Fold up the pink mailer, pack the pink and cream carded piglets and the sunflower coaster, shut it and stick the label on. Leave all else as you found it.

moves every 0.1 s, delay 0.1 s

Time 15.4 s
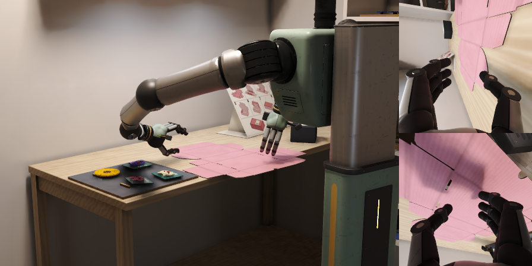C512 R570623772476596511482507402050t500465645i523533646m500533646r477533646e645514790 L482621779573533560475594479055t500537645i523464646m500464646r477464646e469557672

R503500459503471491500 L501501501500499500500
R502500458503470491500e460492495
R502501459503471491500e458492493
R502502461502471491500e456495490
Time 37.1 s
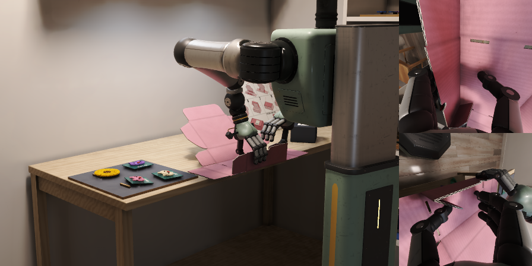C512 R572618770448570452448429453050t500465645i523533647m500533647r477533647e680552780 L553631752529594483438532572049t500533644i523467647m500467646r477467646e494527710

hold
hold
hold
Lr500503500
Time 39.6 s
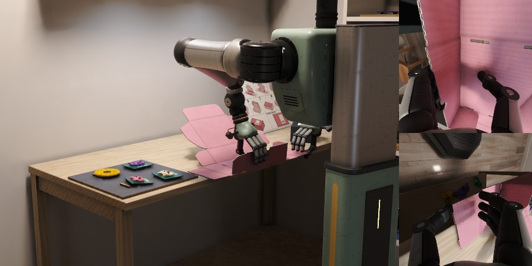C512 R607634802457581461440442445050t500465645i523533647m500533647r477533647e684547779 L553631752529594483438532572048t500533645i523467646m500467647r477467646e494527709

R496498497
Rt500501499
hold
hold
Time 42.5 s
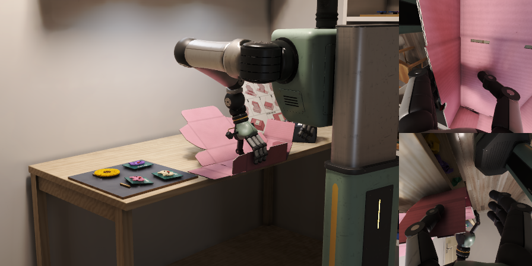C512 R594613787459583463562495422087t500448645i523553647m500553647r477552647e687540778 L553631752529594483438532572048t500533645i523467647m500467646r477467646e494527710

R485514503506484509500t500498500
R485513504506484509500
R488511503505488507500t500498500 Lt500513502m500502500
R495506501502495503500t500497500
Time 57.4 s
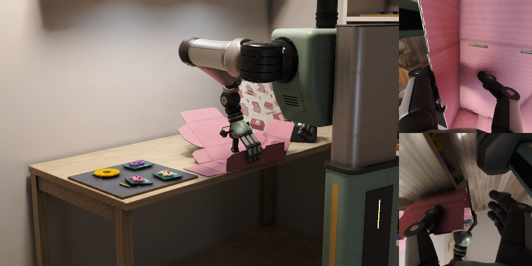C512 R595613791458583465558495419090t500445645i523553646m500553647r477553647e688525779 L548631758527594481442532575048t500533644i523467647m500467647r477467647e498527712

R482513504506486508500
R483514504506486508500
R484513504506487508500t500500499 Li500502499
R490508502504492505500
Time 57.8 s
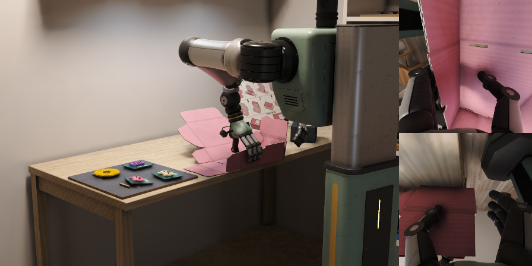C512 R587619792455581462575511435090t500446645i523553646m500553647r477553647e679528783 L548631758527594481442532575048t500533644i523467647m500467647r477467647e498527712

hold
hold
Rt500499500
R498500501499500499500 Lt500515502
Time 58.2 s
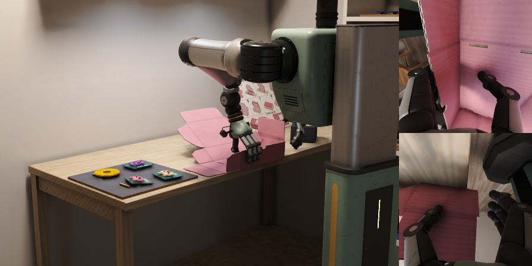C512 R586620792455581462576513437089t500446644i523553646m500553647r477553647e679528784 L548631758527594481442532575049t500533644i523467646m500467647r477467647e498527712

R491503509495498496500
R484506517491497494500e452497517
R479509519489500494500t500499501 Li500502500
R479510519489504495500t500498501 Lr500503499
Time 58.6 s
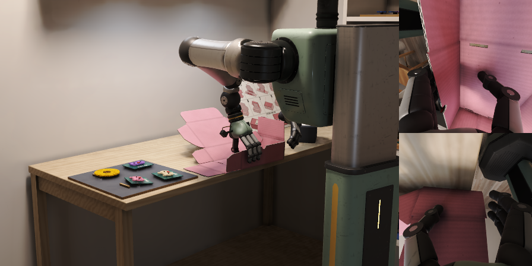C512 R582622797460580454578503437089t500446644i523553646m500553647r477553647e668527787 L548631758527594481442532575049t500533644i523467646m500467647r477467647e498527712

R481510518490505498500
R482509520490506499500 Li500503500m500503499
R482509521490505499500
R482510521490504500500t500500499 Lr500504500
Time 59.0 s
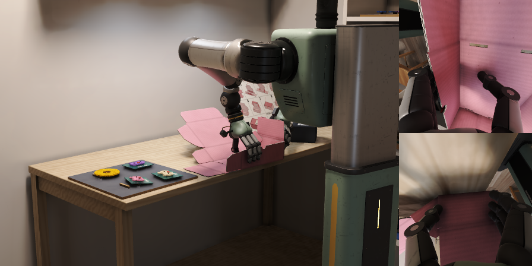C512 R573626807459572444572488432091t500444645i523553646m500553647r477555646e645534791 L548631758527594481442532575048t500533644i523467647m500467647r477467646e498527712

R482510518491500500500r500497500
R482510516491496500500t500501500e435529488
R485505510494495501500e450527487
Rr500496500
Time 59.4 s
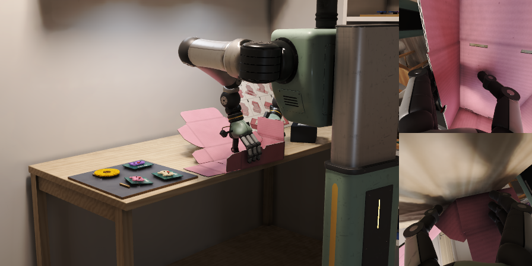C512 R567630813461564434575480436090t500445645i523553646m500553647r477555646e625541789 L548631758527594481442532575048t500533644i523467647m500467646r477467647e498527712

R499500499500500500500
R500500499
Rr500496501
Lr500503499
R497500498499497501500
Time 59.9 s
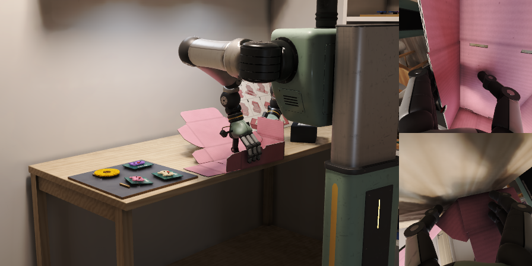C512 R566630813462564433575480438090t500445645i523553646m500553647r477554646e620545787 L548631758527594481442532575049t500533644i523467647m500467646r477467647e498527712

R494501496497491502500
R496498490495489504500
R502494484494492505500e502503500 Lt500514502
R508490483492498506500e520489509 Lm500503500
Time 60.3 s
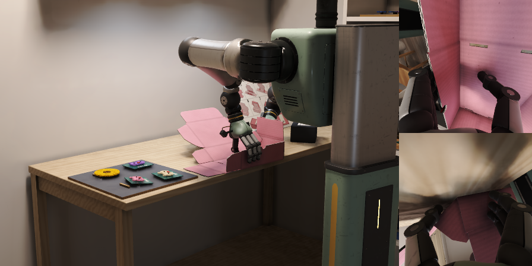C512 R565629812467560427582480447090t500445645i523553646m500553647r477552647e615550784 L548631758527594481442532575048t500533644i523467647m500467646r477467647e498527712

R510488483491504508500t500501500e529488511
R509486484490508508500e531493509 Li500503499
R507483485489509508500t500503500r500500501e534496507
R503485489491507505500t500505500r500500501
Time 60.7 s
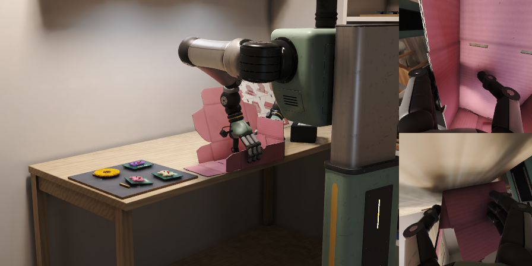C512 R569625806459547421583482447093t500442645i523553646m500553647r477551647e626546788 L548631758527594481442532575048t500533644i523467647m500467647r477466647e498526712

R500490493t500506500r500501500 Lr500505499
Rt500507500
Rt500508501
Rt500509501r500498500 Lt500516503
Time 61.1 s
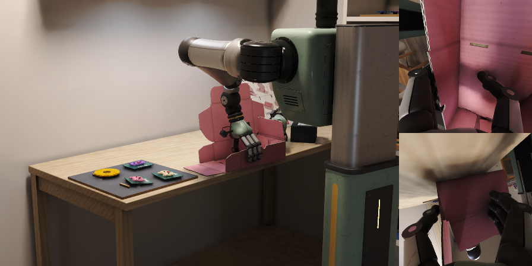C512 R570621804453539421580481443094t500442644i523553646m500553647r477554647e632545789 L549631758527594481443532575048t500532644i523467646m500466647r477466647e498526712

R501499496500501501500t500509501
R504499494500503501500t500509501 Lr500506500
R504498493t500510501 Lm500504499r500506499
Rr500497500 L499508498498499498500
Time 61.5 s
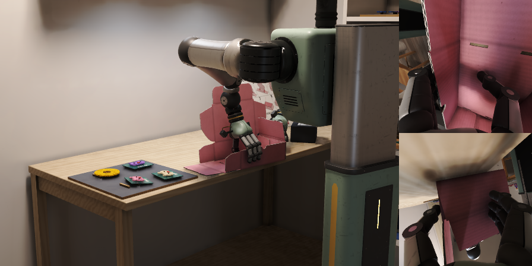C512 R572621803451538422579481441092t500443644i523553646m500553647r477554646e637544790 L549631758527594481443532575047t500532644i523467646m500467647r477466647e498526712

Lt500517502i500502500r500507499
hold
Rt500508501r500497501
R499497497497502497500 Lt500518502
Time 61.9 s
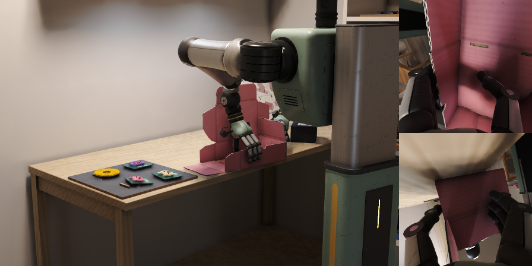C512 R572621803451538422579481441090t500445645i523553646m500553647r477554646e637544790 L549631758528594481443532575047t500532644i523468646m500467647r477466647e498527712

R498494497492506492500 Lr500507499
R497492497489508489500t500508500r500496501 Li500501500
R497492497488509488500
R496493497489510489500r500495501
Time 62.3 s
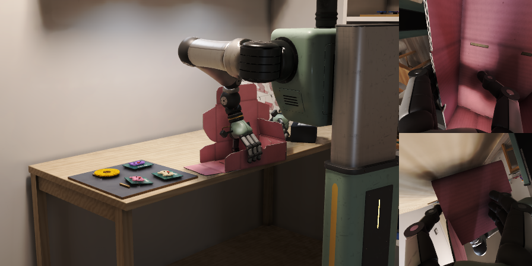C512 R571619802449535422572468439090t500445645i523553646m500553647r477554647e636544790 L549631758528594481443532575047t500532644i523468646m500467647r477466647e498527712

R496494496490512489500
R495496494494515491500 Lt500519502r500508498
R495499491499516493500r500496500
R494501490505515494500r500498500
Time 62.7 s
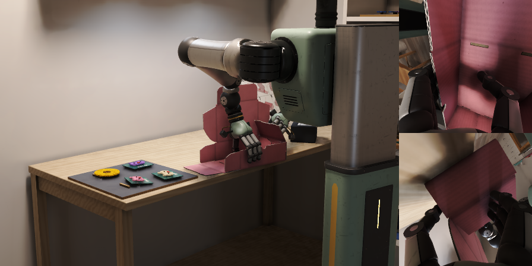C512 R569617802441533427555450433090t500446645i523555646m500554646r477552647e643546790 L549631758528594481443532575047t500532644i523468646m500467647r477466647e498527712

R493503490511513495500i500494502r500502499
R494504491515511494500i500491502 Li500499500
R494505492516507493500t500506501i500489503r500503500 Lt500519502
R494507493516505492500i500488502r500502500
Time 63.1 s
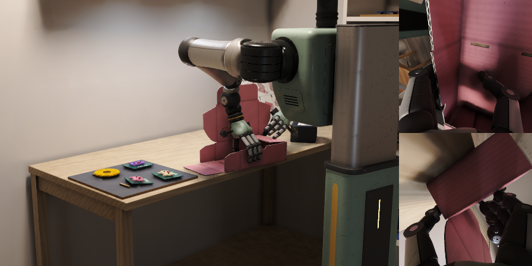C512 R567618799432547443538456418089t500447645i523560645m500553646r477551647e664551786 L549631757527594481443532575047t500532644i523468646m500467646r477467647e498527712

R494508493516505490500t500505501i500489502 Lm500503500
R496508494516506490500i500489502 Lt500519502
R496509494516507491500t500503501i500489502
R498508498513510492500t500503500i500490501
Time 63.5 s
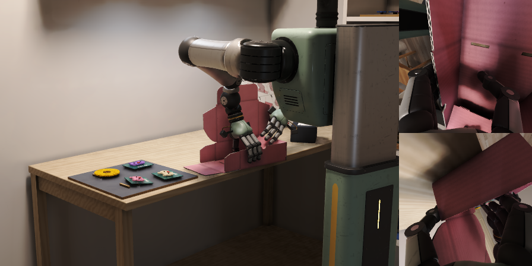C512 R565620798436566461527472408088t500448645i523555646m500553646r477553647e671549784 L549631757528594481443532576047t500532644i523467646m500467647r477467647e498527712

R500505501509514494500t500502500i500491501 Lr500508499
R504502499507515492500
R509501493507513489500t500501500i500494500
R510501492505509490500t500501500
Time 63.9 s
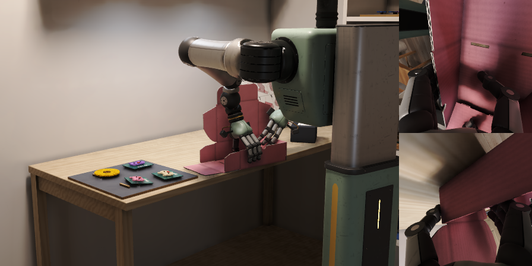C512 R565622798438577482507483402088t500447645i523550647m500553646r477553647e677549782 L549631758528594481443532575047t500532644i523467646m500467647r477467647e498527712

Ri500498500 Lt500520502r500509498
R505501497501502498500
Rt500506500i500501500 Lm500502500
Ri500502500
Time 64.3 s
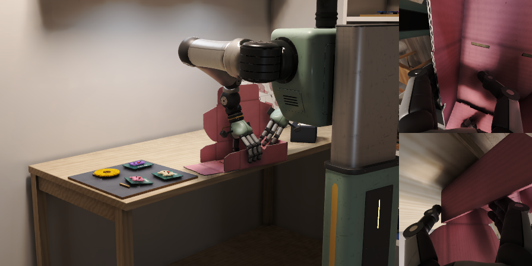C512 R567622797443582490497487401093t500443645i523547647m500553646r477553647e678548782 L549631757528594481443532576047t500532644i523467646m500467647r477466647e498527712

Rt500507500i500500499m500499500 Lm500502499
R502502496500500495500t500504500i500501499m500496500r500496500
R502502494501500489500t500503500m500495500r500495500
R501502493501501486500m500495500 Lr500510498
